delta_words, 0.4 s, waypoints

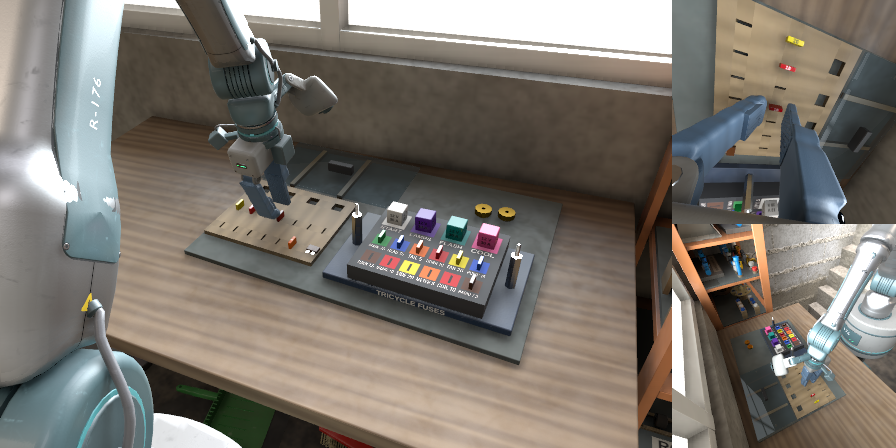R -115 505 745, 9 98 17, 44 -19 88, 23. Base. Camera 559, -2 60 80, 100 4 0

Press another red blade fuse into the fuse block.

R right 2 near 2 B500500500
